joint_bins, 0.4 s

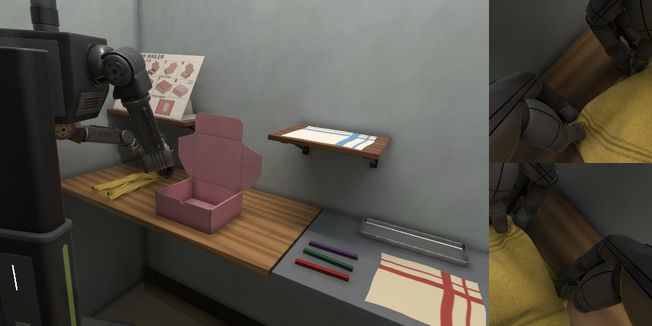R joints 15 12 -28 80 0 -55 41, 543 -131 14, 2 10 -99, 99 -14 0, 0, tips 14 37 103, 18 45 106, 3 42 105, -11 39 102, -23 40 92. L joints 36 -5 -36 44 32 -40 -13, 582 -41 15, -4 -10 -99, -81 59 -2, 0, tips 13 -31 105, 18 -42 106, 4 -41 106, -11 -38 103, -23 -40 92. Torso joints 849. Base. Camera -792 -672 528, 95 11 -29, 14 -99 7

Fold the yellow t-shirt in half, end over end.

110 128 130 153 94 135 145 0 128 128 128 128 128 128 128 127 128 128 128 128 128 128 128 107 147 121 177 122 134 147 0 128 128 128 128 128 128 128 128 128 128 128 128 128 128 128 128 128 128 128
